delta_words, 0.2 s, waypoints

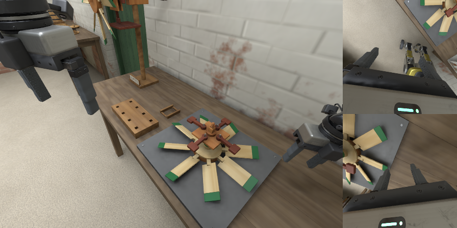R 367 381 256, -8 99 9, 97 10 -24, 56. L -197 160 237, 0 100 0, 94 0 -34, 110. Base. Camera 537, 0 63 77, 100 0 0

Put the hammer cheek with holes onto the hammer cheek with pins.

R right 47 down 7 near 31 tipnear 4 cw 17 tipright 2 L right 0 B500500500
